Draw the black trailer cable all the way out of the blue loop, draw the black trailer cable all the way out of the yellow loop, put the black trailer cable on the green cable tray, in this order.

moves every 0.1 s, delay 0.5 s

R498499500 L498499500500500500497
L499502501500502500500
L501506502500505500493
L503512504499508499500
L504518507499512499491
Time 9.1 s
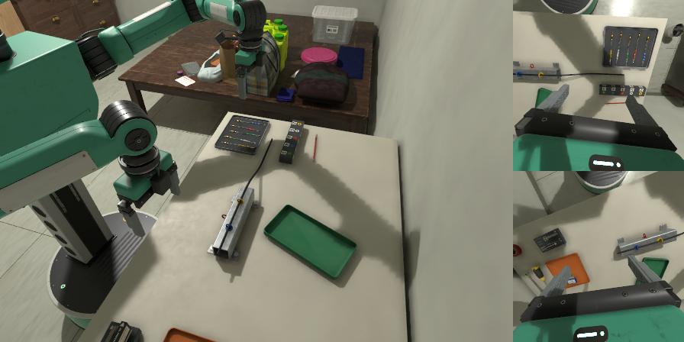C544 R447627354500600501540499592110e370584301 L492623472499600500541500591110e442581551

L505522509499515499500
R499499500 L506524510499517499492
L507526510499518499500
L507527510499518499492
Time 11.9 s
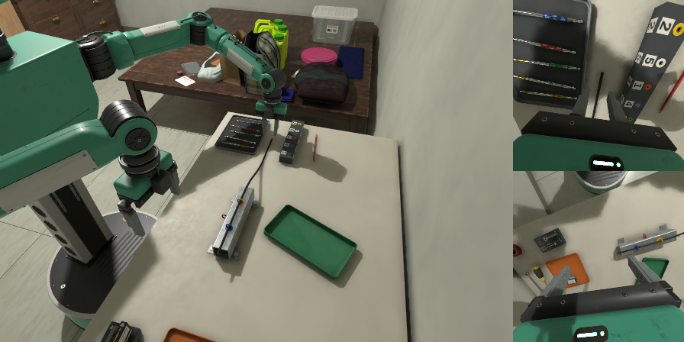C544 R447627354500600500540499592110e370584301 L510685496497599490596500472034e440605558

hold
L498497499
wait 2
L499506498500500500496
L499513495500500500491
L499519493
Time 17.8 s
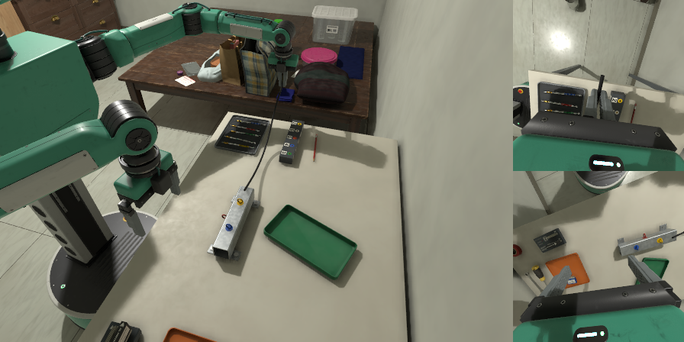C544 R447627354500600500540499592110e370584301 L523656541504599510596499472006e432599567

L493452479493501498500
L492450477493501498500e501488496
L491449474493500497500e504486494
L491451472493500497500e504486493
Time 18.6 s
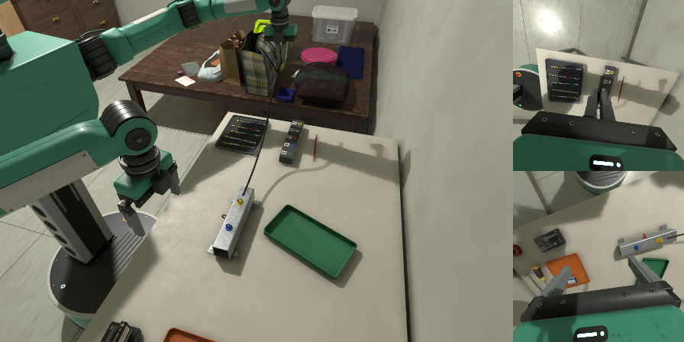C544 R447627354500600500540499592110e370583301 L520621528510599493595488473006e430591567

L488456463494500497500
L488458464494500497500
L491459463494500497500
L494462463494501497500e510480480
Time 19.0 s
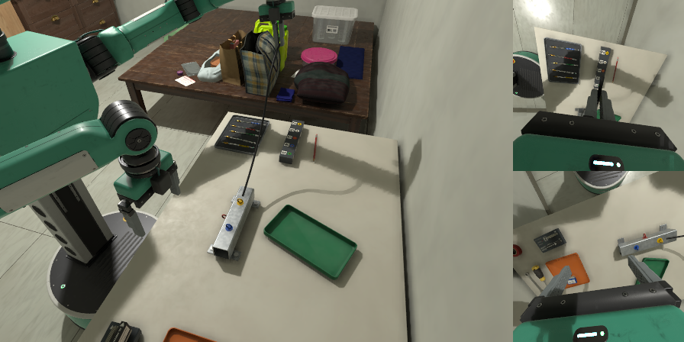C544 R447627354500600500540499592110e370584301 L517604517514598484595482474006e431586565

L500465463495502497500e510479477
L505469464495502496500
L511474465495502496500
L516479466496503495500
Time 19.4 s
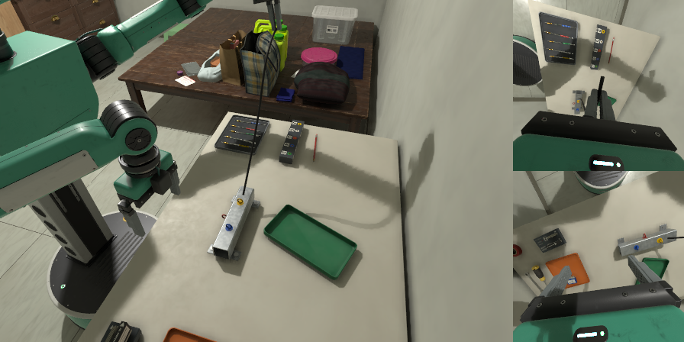C544 R447627354500600500540499592110e370584301 L512583500519595474594475476006e435578558

L522486468496504495500
L527493469496504495500
L532499471497504494500e514495468
L536504473497504494500e514496466
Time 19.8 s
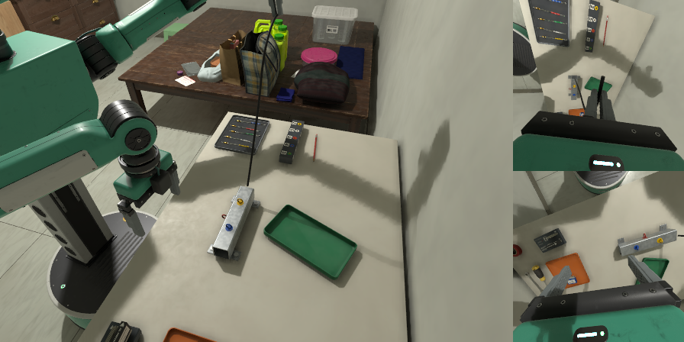C544 R447627354500600500540499592110e370583301 L513571486522592468592470476006e438572551

L536507475497504494500e514500465
L535510477498504494500e515504464
L530511480498504495500e513506467
L526512483498503496500e511505470
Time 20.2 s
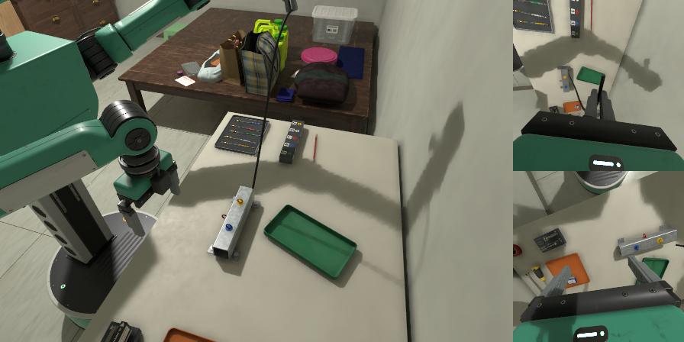C544 R447627354500600500540499592110e370583301 L523565472525589461589463473006e444568539

L521511487499503496500e509504473
L517508489499502497500e507504473
L513507490499501498500e506504475
L510505492499501498500
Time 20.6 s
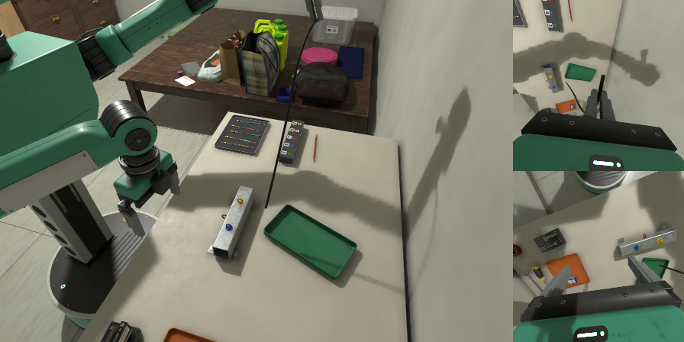C544 R447627354500600500540499592110e370584301 L539568461529585456584455469006e450567525

L505502496
hold
hold
hold
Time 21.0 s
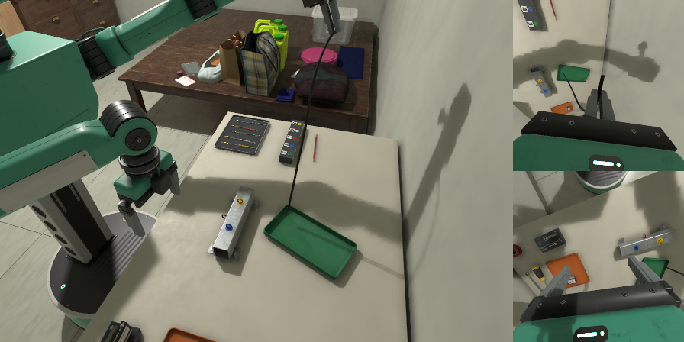C544 R447627354500600500540499592110e370583301 L550574455531583453580450466006e454569512

hold
hold
L497500500
L496500500
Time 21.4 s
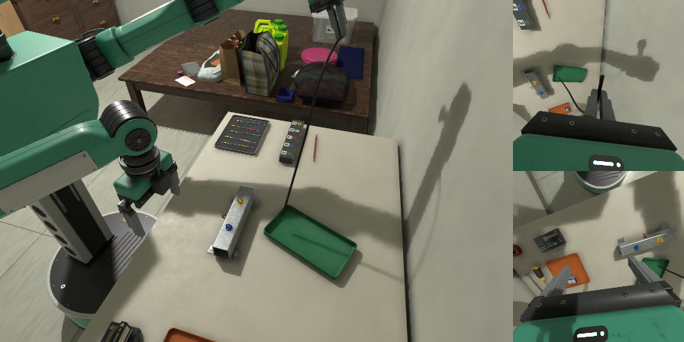C544 R447627354500600500540499592110e370583301 L553575453532582452579449466006e455569510

hold
hold
hold
hold
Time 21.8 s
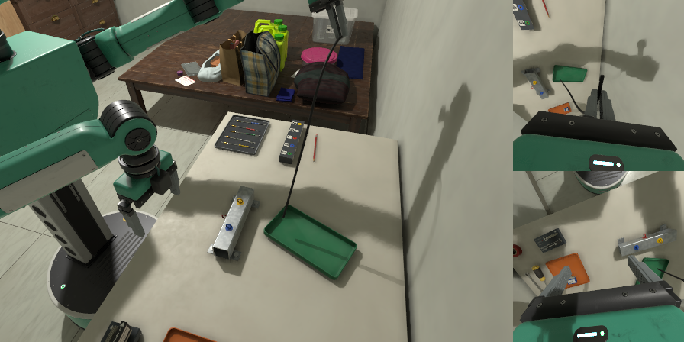C544 R447627354500600501540499592110e370583301 L553575453532582452579449466006e455569510

hold
hold
hold
hold
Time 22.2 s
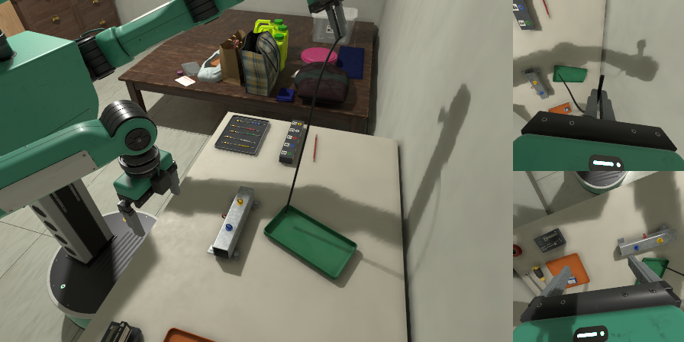C544 R447627354500600500540499592110e370583301 L552575453532582452579449466006e455570511

hold
hold
hold
hold
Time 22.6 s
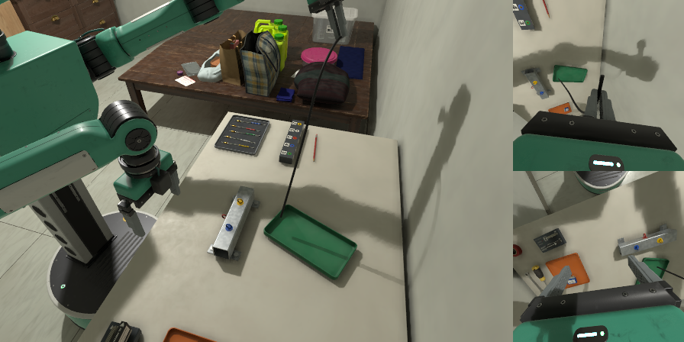C544 R447627354500600501540499592110e370583301 L552575453532582453579449466006e455570511

hold
hold
hold
hold
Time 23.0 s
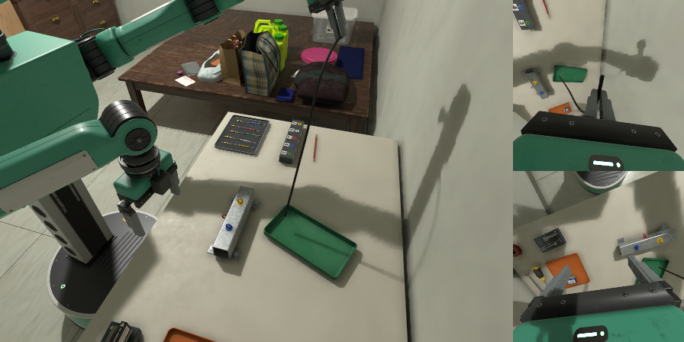C544 R447627354500600501540499592110e370583301 L552575453532582453579449466006e455570511

hold
hold
hold
hold
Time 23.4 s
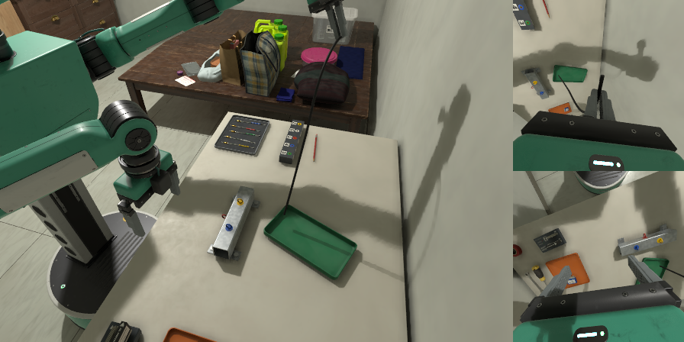C544 R447627354500600500540499592110e370583301 L552575453532582453579449466006e455570511

hold
hold
hold
hold
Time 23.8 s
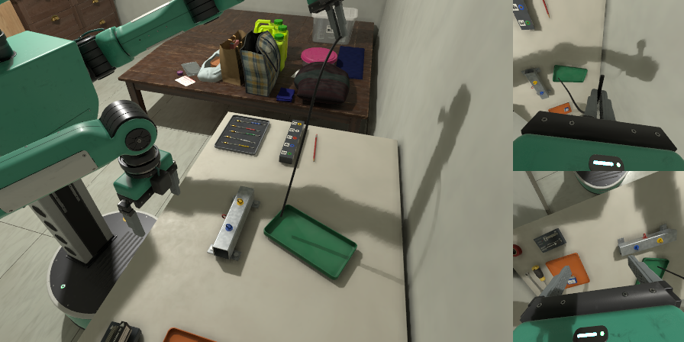C544 R447627354500600501540499592110e370583301 L552575453532582453579449466006e455570511

hold
hold
hold
hold
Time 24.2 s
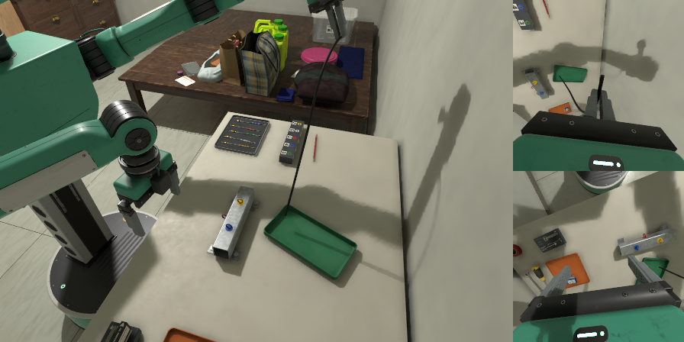C544 R447627354500600501540499592110e370583301 L552575453532582453579449466006e455570511

hold
hold
hold
L498503500
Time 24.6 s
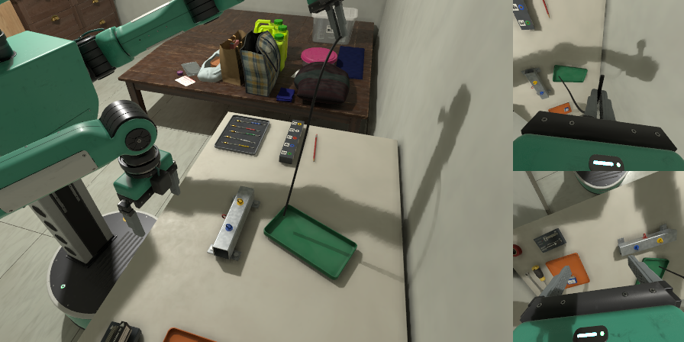C544 R447627354500600501540499592110e370583301 L552575453532582453579449466006e455570511

L498509500500501500500
L498515500
L499520499500501500500
L500527496501501499500
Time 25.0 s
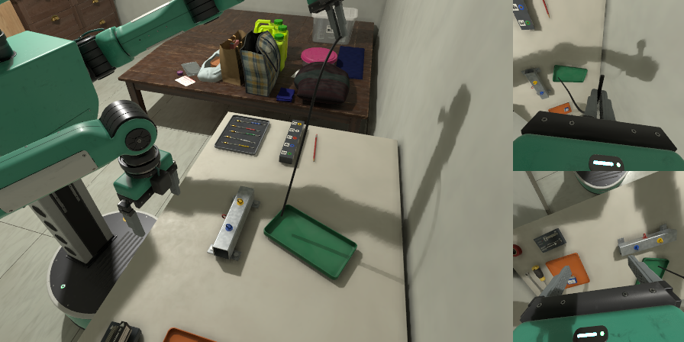C544 R447627354500600501540499592110e370583301 L552575453532582453579449466006e455570511

L503532493502501498500
L507536489503500497500e505515497
L510538484504499496500e505513491
L512540481505499495500e507514485
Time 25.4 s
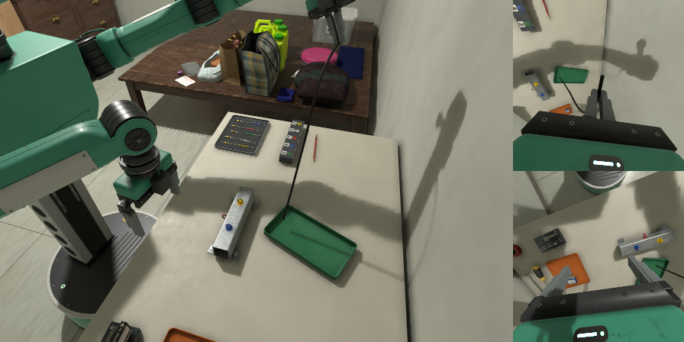C544 R447627354500600501540499592110e370583301 L552582453532582452578449464006e455573514

L514541478506498494500
L516541478506498493500
L517542478506498493500
L517542477505497493500
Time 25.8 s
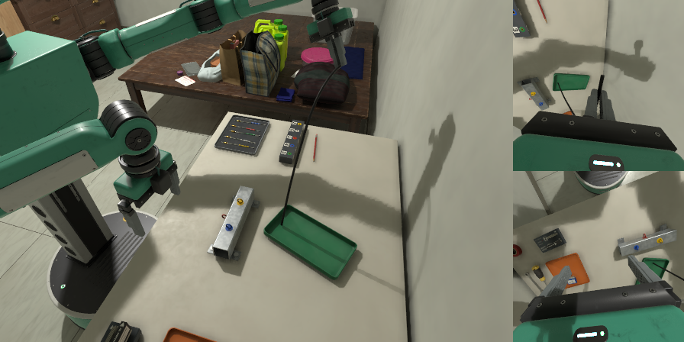C544 R447627354500600500540499592110e370583301 L556597448535583456576448462006e457580515

L517540477504496492500
L518540477502495491500e504518470
L518540477501494491500
L517537480501493490500
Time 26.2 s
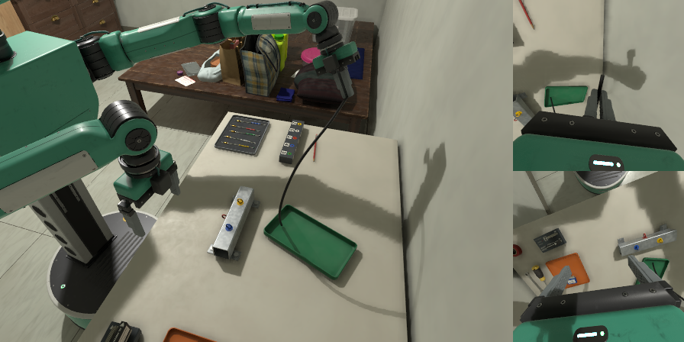C544 R447627354500600500540499592110e370583301 L563614440542583463573445459006e459585510

L515536482501491490500
L512534487501488491500
L508531491501487493500
L502526498501485496500
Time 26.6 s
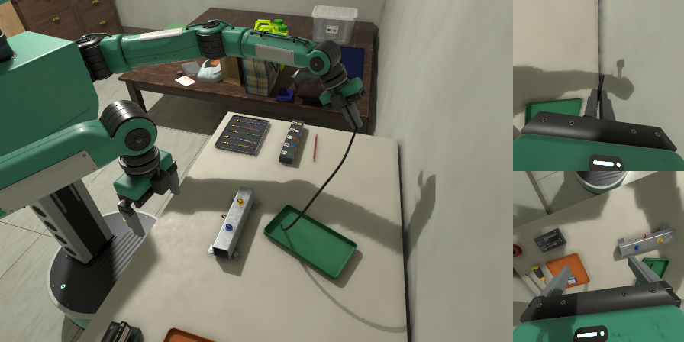C544 R447627354500600500540499592110e370584301 L572635429555578471569438462006e462595496

L496523504501484499500
L488519509501484504500
Re502501501 L481515511500484508500e498500489
L475510511499485510500
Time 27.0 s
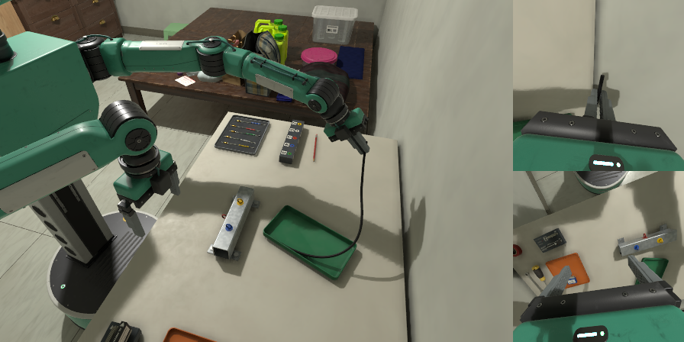C544 R447627354500600500540499592110e370584301 L578648423567572481566431470006e463601487

L471507509499486512500
L468506508499486514500
L466505506499486514500
L465505505499487514500
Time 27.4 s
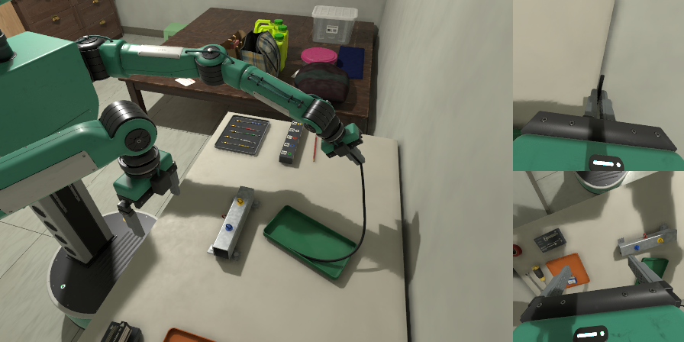C544 R447627354500600501540499592110e370584301 L576659425568573497572433485006e462605481

L464506503498487514500
L463507500498486514500
L460509496499486514500e498501492
L457512491500487513500
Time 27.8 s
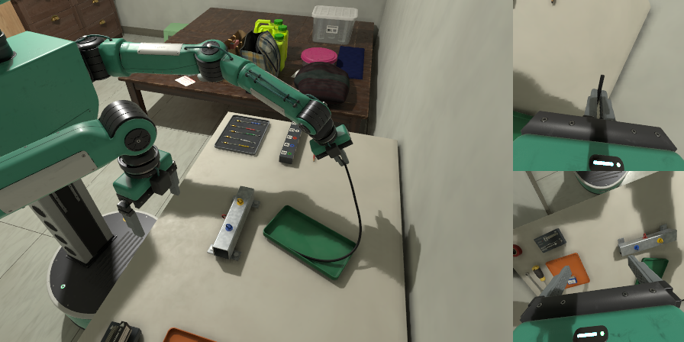C544 R447627354500600501540499592110e370583301 L562663429551585510585448505006e462602483

L455513487501487512500
R499499500 L454514484501488512500
L456514481502489511500
L460513480503491509500
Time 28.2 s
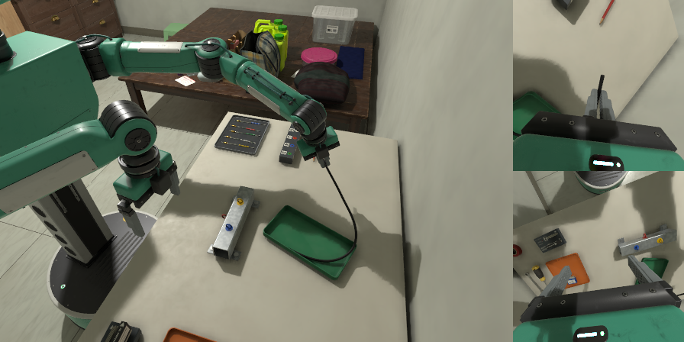C544 R447627354500600501540499592110e370583301 L547666428530594517591466524006e462601484

L464511479503494508500e495508477
L468509478503497507500e495507472
L473507478504500505500
L478507480504501504500
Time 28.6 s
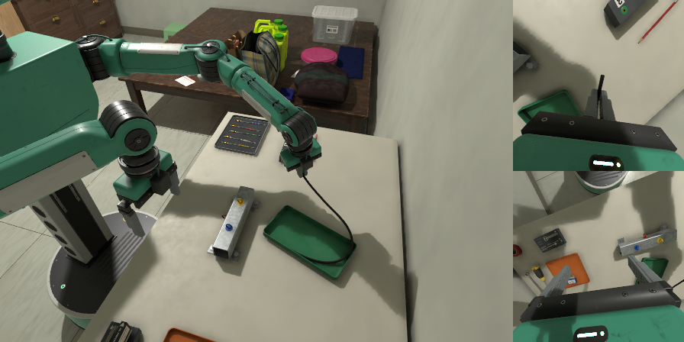C544 R447627354500600501540499592110e370584301 L531672423513597522590479538006e462602482

L481505483504501504500
L486504488503501503500
L489502491
L494500496501500501500
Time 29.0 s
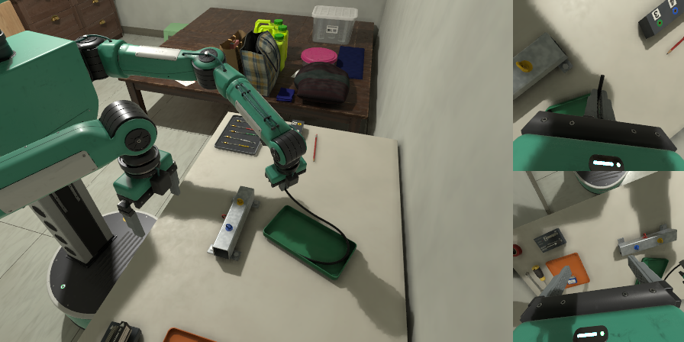C544 R447627353500600501540499592110e370583301 L515677412500596528589487544006e460605472

hold
hold
hold
hold
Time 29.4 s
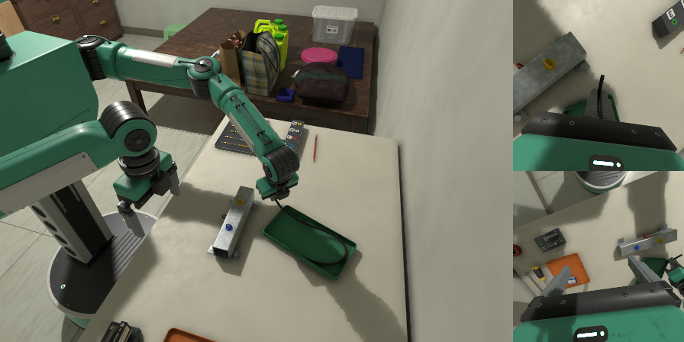C544 R447627353500600501540499592110e370583301 L509679406497594533590489543006e458608464

hold
L500499502
L500499503
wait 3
L498503501501499501500
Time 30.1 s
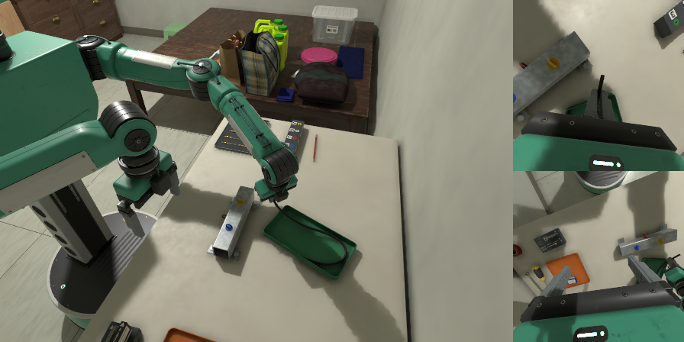C544 R447627353500600501540499592110e370583301 L509679406496594533590489543006e458608463

L497509502502497502500
L497514503502495504500
L497515504502492504500
L500511505500489503500
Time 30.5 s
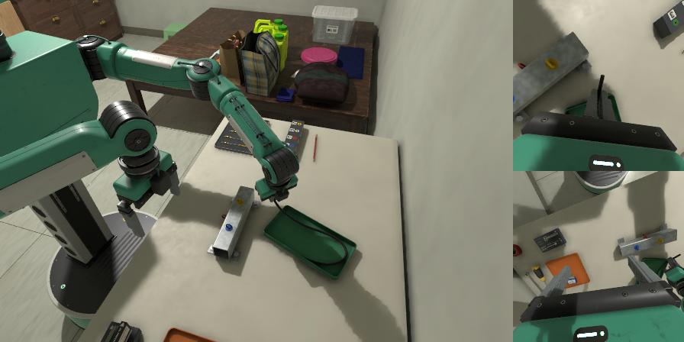C544 R447627353500600501540499592110e370583301 L509679406496594533590489543006e458608464

L503507507497486501500
L505503508495483499500
L505503509495482499500
L505502508494483499500
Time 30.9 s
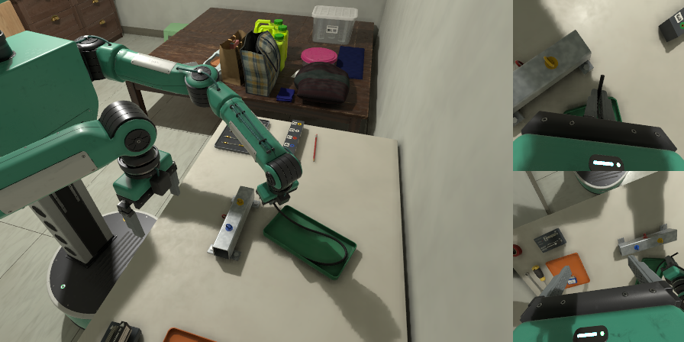C544 R447627353500600501540499592110e370583301 L509684407490593535587492548006e457612460

L506502507494483499500
L505501506495486499500
L503500505497490499500e501500502
L501499503498495500500
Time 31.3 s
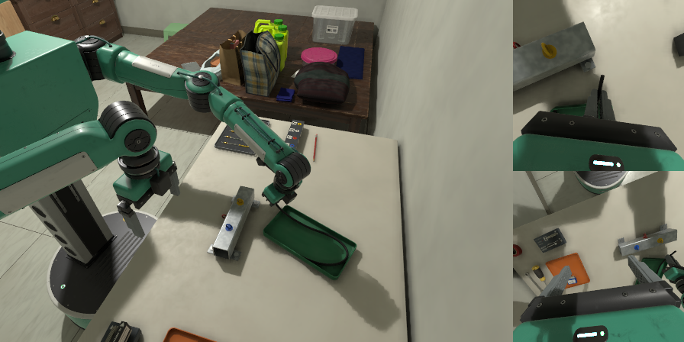C544 R447627354500600501540499592110e370583301 L511687409481594527573495569006e457616461

hold
L498499501500500500500
hold
L498499501500500500510
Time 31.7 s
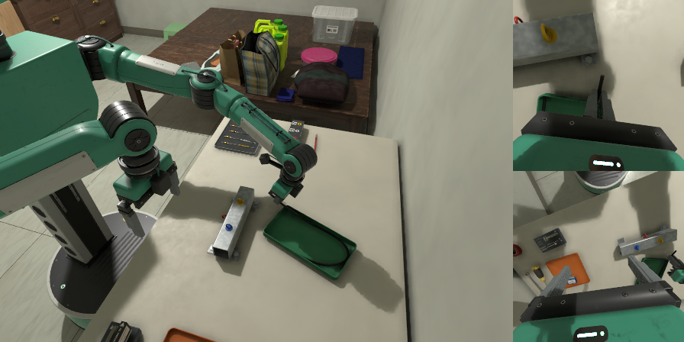C544 R447627353500600501540499592110e370583301 L514688412478596516557500582006e458617466

L498499501500500500508
hold
hold
L498499501
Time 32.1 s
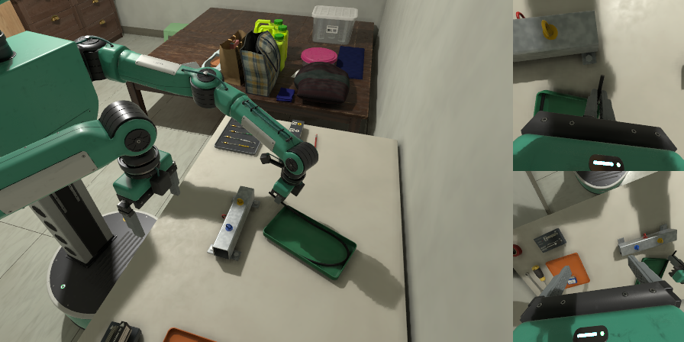C544 R447627353500600501540499592110e370583301 L514688412477596515555500583006e458616466

L497504502
L497509502
L498508502
L498502501500500500540
L497499502500500500540
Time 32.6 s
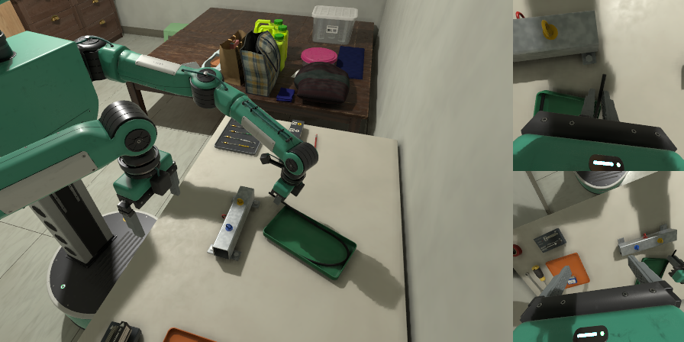C544 R447627353500600501540499592110e370583301 L514688412477596515555500583014e458616466

L498498502500500499538
hold
L498499501
hold
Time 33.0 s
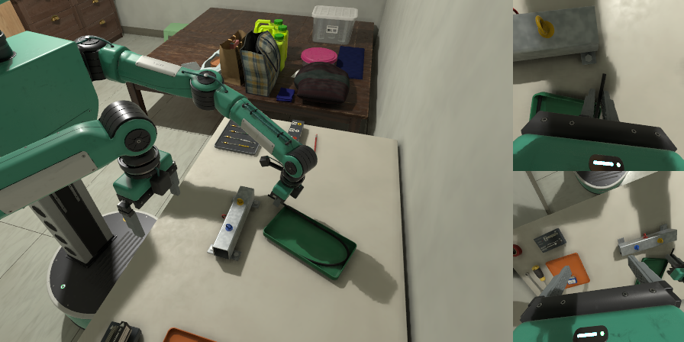C544 R447627353500600501540499592110e370583301 L514691412477596515555500583014e458618466

L498498501
L500492501
L503485501
L506477501
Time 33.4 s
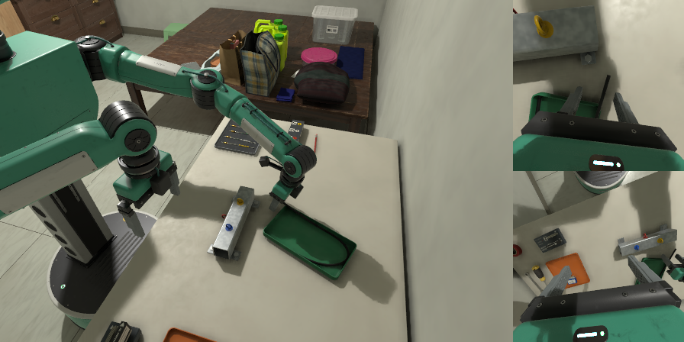C544 R447627353500600501540499592110e370583301 L514691412478596515555500583060e458618467

L508470502
L509464506
L510460511
L512456516
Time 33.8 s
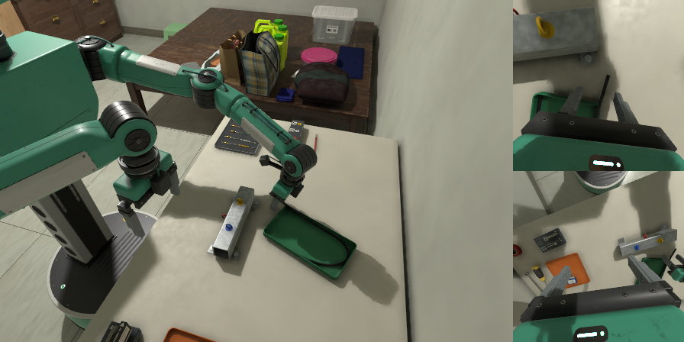C544 R447627353500600501540499592110e370583301 L514690412478596515555500583060e459617467

L512456519
L508464517
L505474512
L502486507
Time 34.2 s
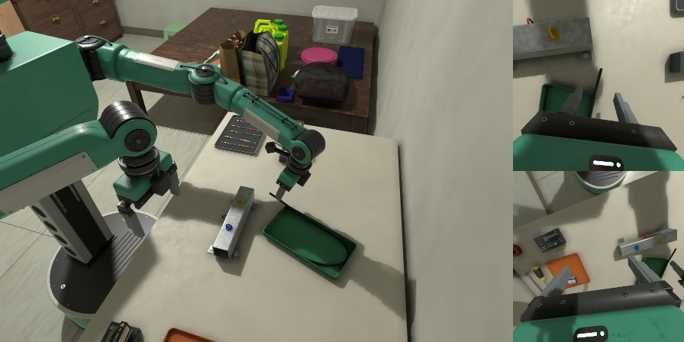C544 R447627353500600501540499592110e370583301 L519677413478596515556500583060e458612464

hold
hold
hold
hold
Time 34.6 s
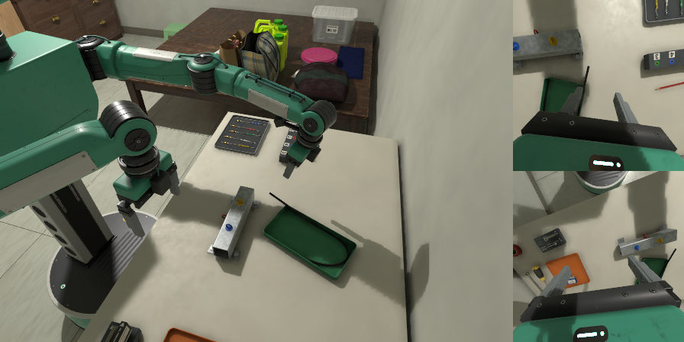C544 R447627354500600501540499592110e370583301 L524660420478596515555500583060e459604466

hold
L496499502
L495499502
hold
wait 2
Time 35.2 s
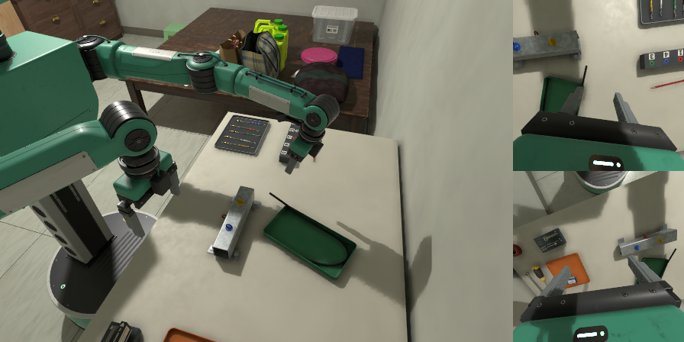C544 R447627353500600501540499592110e370583301 L525658421478596515556500583060e459603465

hold
hold
hold
hold
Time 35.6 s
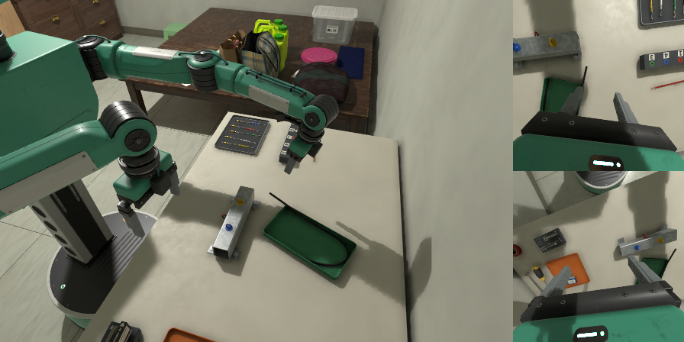C544 R447627354500600501540499592110e370583301 L524658421478596515556499583060e459603466

hold
hold
hold
hold
